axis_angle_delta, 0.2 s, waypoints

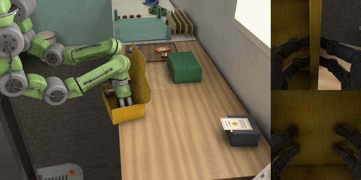R 497 -88 878, 3 1 -100, -9 100 1, 61, tips 19 -39 147, 18 38 147, -18 39 146, -18 -38 146. L 479 61 895, 0 0 -100, -9 100 0, 4, tips 18 9 142, 18 -12 142, -18 -11 142, -18 9 142. Base. Camera 349 -1193 1711, 15 82 -55, 98 -21 -3

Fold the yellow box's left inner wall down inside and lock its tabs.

right position: -0.2 -0.1 -1.2; rotation: -0.90 -0.03 -0.43 0.9; gripper: 7.9; thumb: 0.0 -0.5 0.1; index: 0.0 1.2 0.2; middle: 0.0 0.0 0.0; ring: 0.0 -0.1 0.0
left position: 0.1 -0.1 0.2; rotation: 0.64 0.20 0.74 0.6; gripper: 0.0; thumb: 0.0 -0.8 -0.4; index: 0.0 1.2 -0.5; middle: 0.0 1.7 -0.9; ring: 0.0 -1.9 -1.1
base: 0.0 0.0 0.0
